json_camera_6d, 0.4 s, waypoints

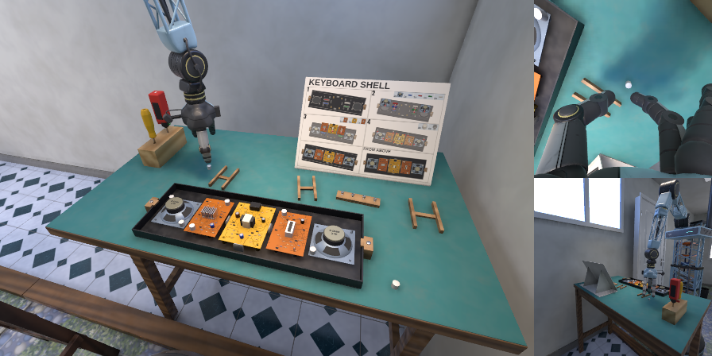R -201 -85 878, 5 80 59, -23 -57 79, 25, tips 0 -26 176, 30 124 157, 0 23 178, -30 124 157. Base. Camera 523, -4 -80 -60
{"arm": {"position": [-0.201, -0.085, 0.878], "rotation": [-0.971, 0.174, -0.162, -0.234, -0.568, 0.790], "gripper": 0.025, "thumb": [0.000, -0.026, 0.176], "index": [0.030, 0.124, 0.157], "middle": [0.000, 0.023, 0.178], "ring": [-0.030, 0.124, 0.157]}, "base": [0.000, 0.000, 0.000]}

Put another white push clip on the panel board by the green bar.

{"arm": {"position": [-0.205, -0.066, 0.907], "rotation": [-0.971, 0.178, -0.161, -0.236, -0.573, 0.785], "gripper": 0.026, "thumb": [0.000, -0.026, 0.176], "index": [0.030, 0.124, 0.157], "middle": [0.000, 0.023, 0.178], "ring": [-0.030, 0.124, 0.157]}, "base": [0.000, 0.000, 0.000]}
